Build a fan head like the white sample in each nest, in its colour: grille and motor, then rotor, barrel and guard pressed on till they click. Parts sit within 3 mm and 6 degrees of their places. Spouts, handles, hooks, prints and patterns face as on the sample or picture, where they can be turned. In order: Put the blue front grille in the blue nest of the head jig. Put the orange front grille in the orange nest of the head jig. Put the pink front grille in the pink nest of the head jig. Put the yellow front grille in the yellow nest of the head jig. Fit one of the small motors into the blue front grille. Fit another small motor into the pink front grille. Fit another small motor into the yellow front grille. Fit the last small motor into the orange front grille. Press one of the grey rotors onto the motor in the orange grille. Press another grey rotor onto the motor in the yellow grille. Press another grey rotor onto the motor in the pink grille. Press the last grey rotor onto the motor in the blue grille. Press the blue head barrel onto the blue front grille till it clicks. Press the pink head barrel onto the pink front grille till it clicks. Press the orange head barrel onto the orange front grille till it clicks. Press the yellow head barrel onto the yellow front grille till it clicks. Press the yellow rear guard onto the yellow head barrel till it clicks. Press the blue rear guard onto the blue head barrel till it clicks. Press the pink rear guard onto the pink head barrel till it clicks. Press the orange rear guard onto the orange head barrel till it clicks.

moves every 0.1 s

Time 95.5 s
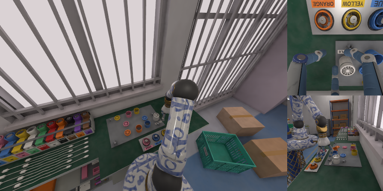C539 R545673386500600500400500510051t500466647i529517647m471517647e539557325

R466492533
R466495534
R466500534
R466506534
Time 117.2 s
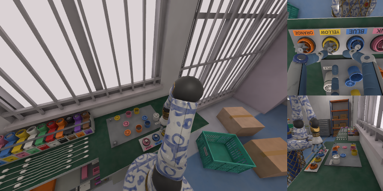C539 R537676359500600500401500513045t500470645i526515645m473515646e534547314

R456483513500504500500t500497502i503501502m498501501
R450490514500504500500t500498501i502501501
R449494514500504500500
R449497514500504501500t500499500
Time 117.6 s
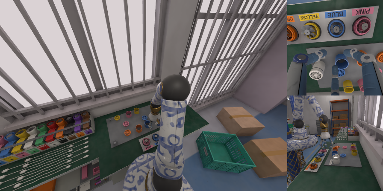C539 R516672365501600500402501519049t500468646i529516646m472516646e524546314

R448500515500504501500m499501500
R448502514500504501500
R448504514500504500500
R449505514500504500500
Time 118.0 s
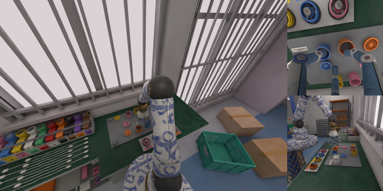C539 R494673371501600500403501525050t500467646i529516646m471517646e513550319

R449505514500503501500
R449506514500503501500
R449506514501504501500
R448507514501504500500
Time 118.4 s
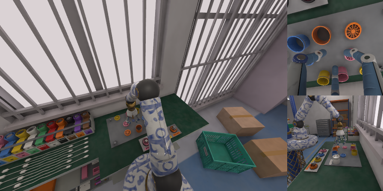C539 R472675377500600500405500530050t500467646i529516646m471517646e502556325

R449507514501504500500e468520510
R449507514500504501500e469522509
R450507514500504501500
R450507514501504501500
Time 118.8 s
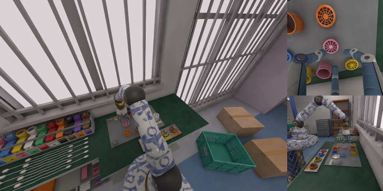C539 R449678383500600499407501536050t500467646i529516646m471517646e488567330

R449507514501504500500
R449507514501504500500
R450507514501504501500
R454507513501503501500
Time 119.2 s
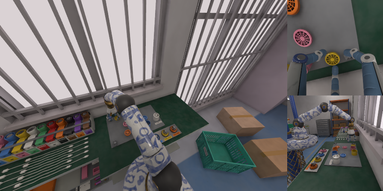C539 R428681389501600499409501541050t500467646i529516646m471517646e476582333

R461507512501503501500
R473508508501503501500
R484508505
R493505503500501501500
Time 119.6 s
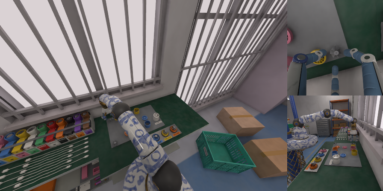C539 R417685392500600500410500544050t500467646i529516646m471517646e469597334

hold
hold
R500499500
R500501500
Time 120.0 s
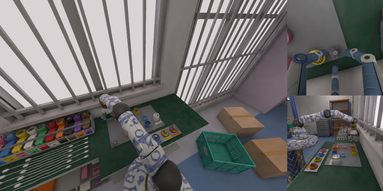C539 R417685392500600500411500545050t500467646i529516646m471517646e468598334

R499507500
R499513499
R500515499
R501514500
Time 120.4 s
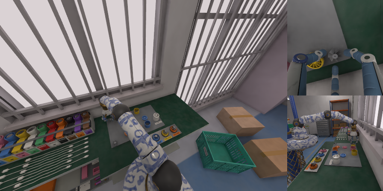C539 R417690392500600500411500545050t500467646i529516646m471517646e468601335

R500511500
R500507500
R500504500
hold
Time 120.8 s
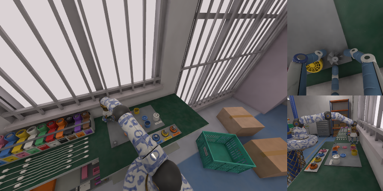C539 R417693392500600500411500545050t500467646i529516646m471517646e468603335

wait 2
Rt500504500i496498500m504498500
hold
Rt500504500i496498500m504498500
Rt500504500i496498500m504498500
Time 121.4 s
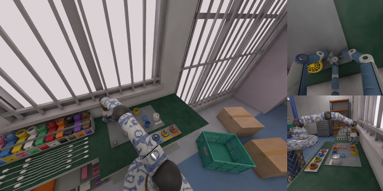C539 R417693392500600500411500545042t500471646i525514646m475515646e468603335

Rt500504500i496498500m504498500
Rt500504500i496498500m504498500
Rt500504500i496497500m504497500
Rt500504499i495497498m505497498
Rt500508497i488493495m511493495
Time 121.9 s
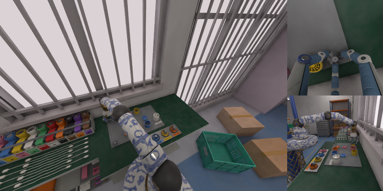C539 R417693392500600500411500545036t500474647i522513647m477513647e468603335

Rt500513494i483490491m516490491
R501496499i484491492m516491493
R503491498t500512495
R511486494500498500500m515492493
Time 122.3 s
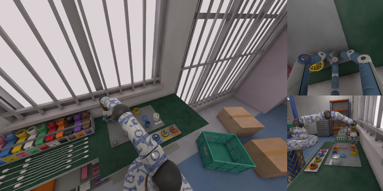C539 R418691391500600500410500544034t500475646i521513646m478513646e468601335

R521482487500496500500
R532482480500495500500
R540484475500495500500
R544488473500495499500
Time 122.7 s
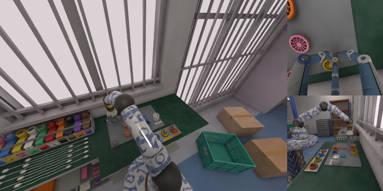C539 R432684383499600501407499538034t500475646i521513646m478513646e476580331

R546490472499495499500
R546492471499495499500
R546493471499495499500
R546493472499495499500
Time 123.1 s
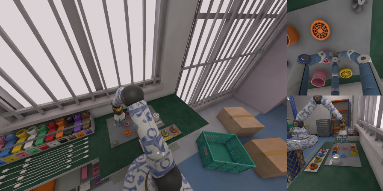C539 R452681370499600501405499531034t500475646i521513646m478513646e487563325

R546494472499495499500
R546494472499495499500
R545493472499494499500
R546493472499494500500
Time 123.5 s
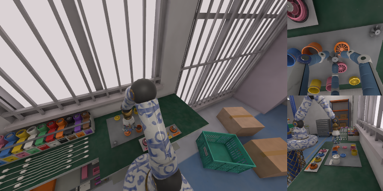C539 R471678358500600501403499523034t500475646i521513646m478513646e498552318

R546494472499495500500
R546494472499495499500
R545494472499495499500
R543494474499495499500
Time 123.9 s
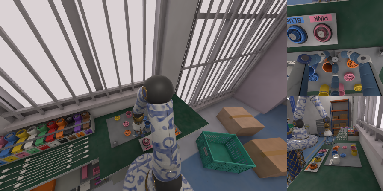C539 R491675346499600501401499516034t500475646i521513646m478513646e509544310

R540495476499495499500
R532498481499496499500
R521502487500497500500
R511504494500498500500
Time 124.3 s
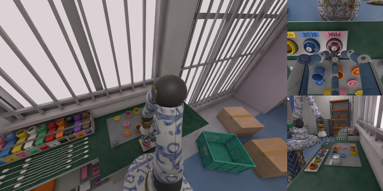C539 R503675339499600501400499510034t500475646i521513646m478513646e516541303

hold
R501501500
R500500500
Ri486490493
R500503500
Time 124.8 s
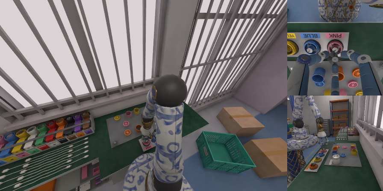C539 R504676339500600500400500510034t500475646i521512646m478513646e516541304

R500511499
R500516499
R500516499
R500513500
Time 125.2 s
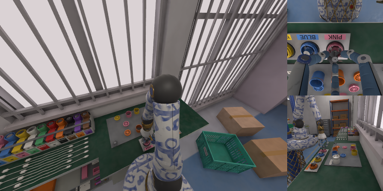C539 R504681338500600500400500510034t500475646i522512646m478513646e515544310

R500509500
R500507500
R500505500
R500504500
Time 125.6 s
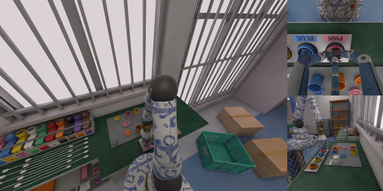C539 R504685338500600500400500510034t500475646i522512646m478513646e514546313

hold
Ri485492492
hold
hold
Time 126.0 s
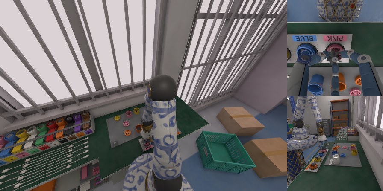C539 R504685338500600500400500510034t500475646i522512646m478513646e513546314

R500502500t500523489i472484483m527484483
R500504500t500536477i458476464m541476464
R500506500t500541470i454473453m546473454
R500509500
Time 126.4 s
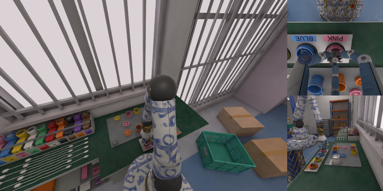C539 R504686339500600500400500510032t500477645i521512645m479513645e513546315

R500510500i454473454
R500510500t500539472
R500511500
R499512500
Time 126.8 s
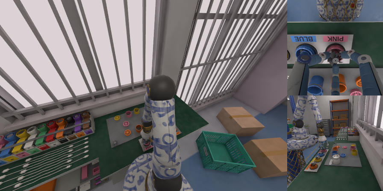C539 R504687339500600501400500510031t500478644i521513644m479514644e513547316

hold
hold
R500513500
hold
R500513500
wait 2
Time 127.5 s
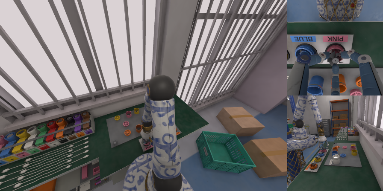C539 R504687339500600501400499510031t500477644i521513644m479513644e513547316

R500507500t500522489i472483483m528483483
R500501500t500499500i499499501m501499501
R500500499i500500501m500500501
R500501499t500499500i500501500m499500500
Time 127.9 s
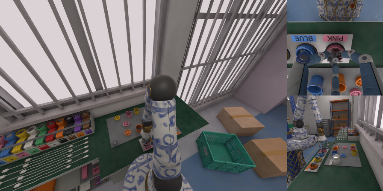C539 R504686339500600500400500510035t500475644i523513645m478514645e513546314

R500501500t500499499i500500499m500500499
R500499500t500498500i501500499m499500499
R500493500t500498500i502501500m499501500
R498486500t500498500i501501500m499501500
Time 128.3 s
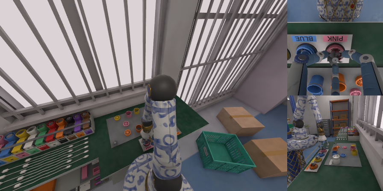C539 R504685338500600500400500510039t500473644i524514645m476515645e514546313

R490479500t500499500
R480475499t500498501i502501501m498501501
R465483499t500497502i503502501m497501501
R452494499t500496502i504502501m496501501
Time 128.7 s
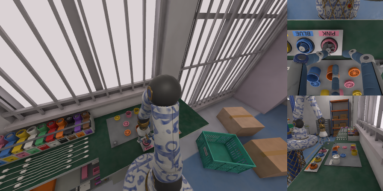C539 R495676338500600500400500510043t500470645i526515646m475516646e512542305

R446502499
R446506498t500498501
R446508498
R446508498t500499500
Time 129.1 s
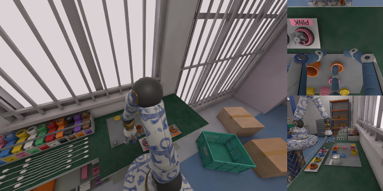C539 R472678337500600500400500510049t500467647i528517646m472517646e499545308

R446508498m499500501
R448508498
R452508499
R458507499
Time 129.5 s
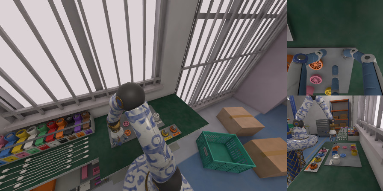C539 R450682336500600500400500510050t500467646i528517646m471517647e486552310

R470508499
R484509499
R494506500
hold
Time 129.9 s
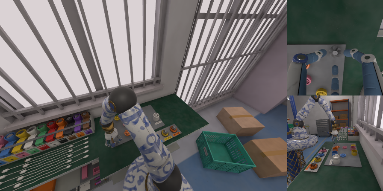C539 R441685336500600500400500510050t500467646i528517646m471517647e480556311

R500500500500500500500
hold
hold
R501506500
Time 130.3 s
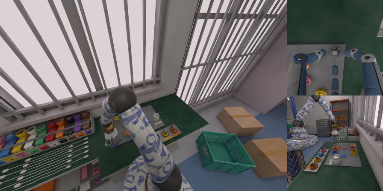C539 R441685336500600500400500510050t500467646i528517646m471517647e480556311

R501513500
R501516500
R500515500
R500511499
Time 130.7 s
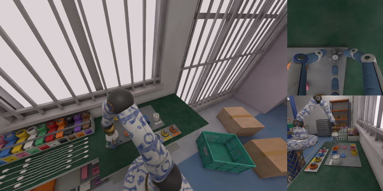C539 R441691336500600500400500510050t500467646i528517646m471517647e477559313

R500507500
R500504500
hold
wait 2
Rt500504501i497498501m505497500
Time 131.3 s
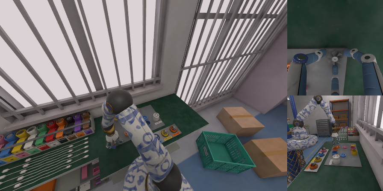C539 R441693336500600500400500510050t500467646i528517646m471517647e476561314

Rt500504501
Rt500505500i497498500m505497500
Rt500506500i495497500m505497500
Rt500506500i495497500m505497500
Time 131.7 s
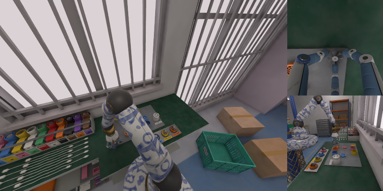C539 R441693336500600500400500510040t500472647i525515647m476514647e476561314

Rt500506500m505497500
Rt500504498i496497498m505497498
Rt500508496i490494495m511494495
Rt500513494i483490492m517490491
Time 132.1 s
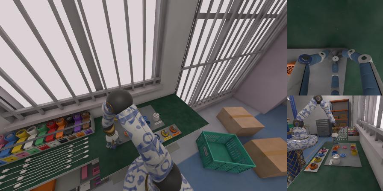C539 R441693336500600500400500510036t500474647i524514647m478513647e476561314

Rt500514494i483490492m517490491
R502497500
R505492501i483491492m515490492
R513487502
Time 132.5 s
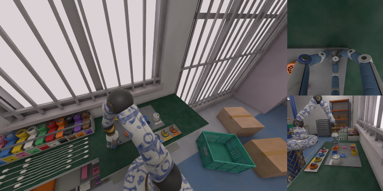C539 R442691336500600500400500510034t500475646i524513646m479513646e477560314

R524485503
R535486505
R543487506
R547489507
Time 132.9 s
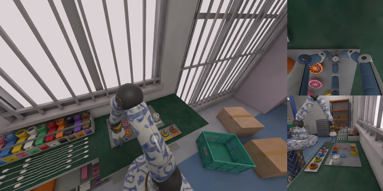C539 R456686338500600500400500510034t500475646i523513646m479513646e488553313

R549490507
R549491507
R549492507
R549492507
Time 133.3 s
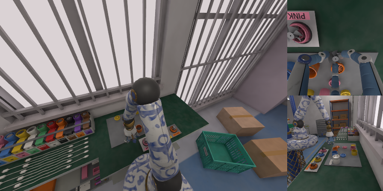C539 R477682341499600500400499510034t500475646i523513646m479513646e501547312

R549491507
R549491507
R549492507i483492493
R549491507
